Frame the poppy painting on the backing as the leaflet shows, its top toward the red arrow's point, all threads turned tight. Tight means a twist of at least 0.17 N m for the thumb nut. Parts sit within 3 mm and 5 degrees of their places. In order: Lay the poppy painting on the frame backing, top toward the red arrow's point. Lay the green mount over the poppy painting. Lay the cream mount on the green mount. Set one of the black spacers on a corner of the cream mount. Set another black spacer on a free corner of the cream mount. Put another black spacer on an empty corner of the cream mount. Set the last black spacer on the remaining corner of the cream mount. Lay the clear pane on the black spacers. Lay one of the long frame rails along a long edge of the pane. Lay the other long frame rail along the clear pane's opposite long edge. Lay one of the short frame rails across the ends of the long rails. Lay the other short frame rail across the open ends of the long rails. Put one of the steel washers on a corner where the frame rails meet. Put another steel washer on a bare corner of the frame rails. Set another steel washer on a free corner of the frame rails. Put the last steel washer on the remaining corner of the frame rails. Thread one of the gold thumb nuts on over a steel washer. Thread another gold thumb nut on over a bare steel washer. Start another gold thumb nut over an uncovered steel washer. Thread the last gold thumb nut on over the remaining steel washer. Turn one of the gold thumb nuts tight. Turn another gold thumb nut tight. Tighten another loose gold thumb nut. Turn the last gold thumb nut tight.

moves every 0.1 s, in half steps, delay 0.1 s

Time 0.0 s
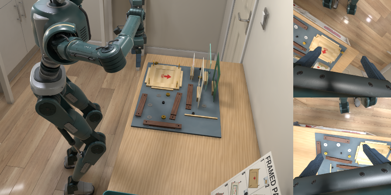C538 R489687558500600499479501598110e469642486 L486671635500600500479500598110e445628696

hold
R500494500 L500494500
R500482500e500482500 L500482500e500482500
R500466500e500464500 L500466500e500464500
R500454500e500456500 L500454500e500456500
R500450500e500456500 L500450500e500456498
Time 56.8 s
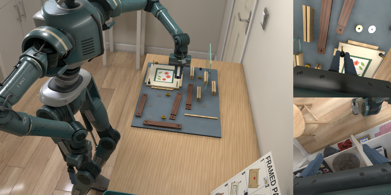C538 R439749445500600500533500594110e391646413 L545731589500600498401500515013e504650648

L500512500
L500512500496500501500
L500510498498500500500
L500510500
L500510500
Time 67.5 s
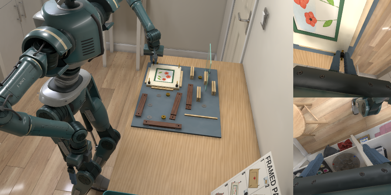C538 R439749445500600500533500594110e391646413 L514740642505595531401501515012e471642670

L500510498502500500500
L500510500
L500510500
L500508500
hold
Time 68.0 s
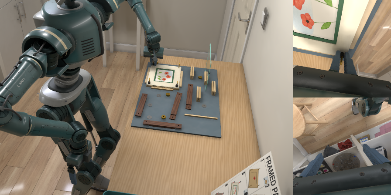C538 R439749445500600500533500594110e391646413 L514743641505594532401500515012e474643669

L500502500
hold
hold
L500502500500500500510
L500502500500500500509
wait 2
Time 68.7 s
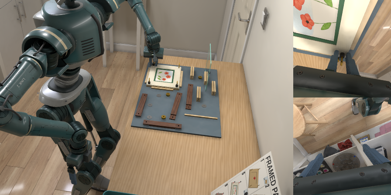C538 R439749445500600500533500594110e391646413 L514743641506594532401501515021e474644669

L500492500
L500476502500496502500
L505460505500486500504
L511448511500474500500
L519440520500454502500
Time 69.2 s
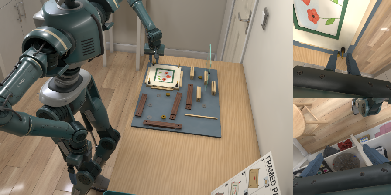C538 R439749445500600500533500594110e391646413 L515737642503594533400500507025e472642670

L528440529500432502500
L532444532502420502500
L537444534502412502500
L536444532500410502500
L536444532500410502500
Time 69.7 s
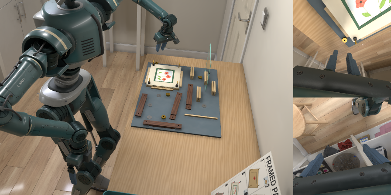C538 R439749445500600500533500594110e391646413 L524719651477594525425499434025e473642669

L538444531502410502500
L538444531502410504500
L540446531502412502500
L542444531502412502500
L540448527500418502500
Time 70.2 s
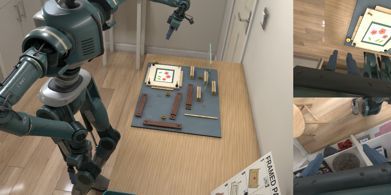C538 R439749445500600500533500594110e391646413 L533705659465594502494500400025e478642667

L535456524500428502500
L529466521502442502500
L522478515502458502500
Re500502500 L513492508502474500500e507492495
L506504503502488500500
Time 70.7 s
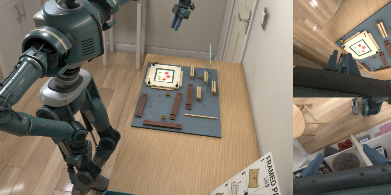C538 R439749445500600500533500594110e391646413 L541695665468593483549500413025e484642664

L502506502500496500500
hold
L500502502
hold
hold
B499501498
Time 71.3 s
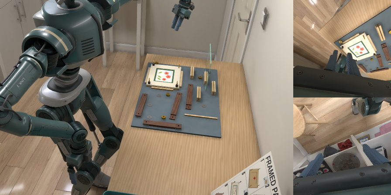C538 R439749445500600500533500594110e391646413 L542696665469593482552500415025e485641664

B497505493
L498500500 B495510485
B492515477
B490519469
B488523463
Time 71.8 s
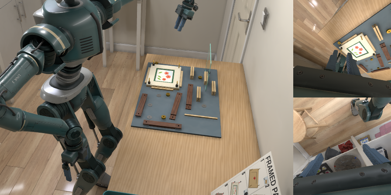C538 R433749450500600500538500592110e384646418 L547696663468593483547501412025e489641665

B486528457
B484531452
B483533448
B482535445
B482537442
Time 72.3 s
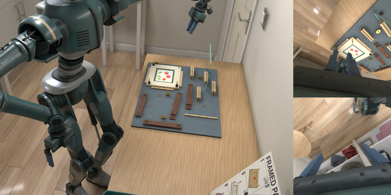C538 R413749467500600500554500584110e361646443 L564696656465593490530501405025e507641669

B482538442
B482538442
B482536444
B483534447
B484531451
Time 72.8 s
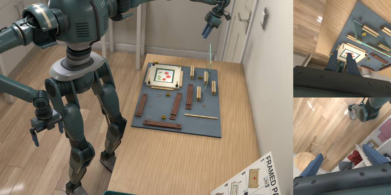C538 R395749492500600500571500570110e339646481 L584696644464593497509501400025e530641668

B485529454
B487525460
B489521467
B491517473
B494512481
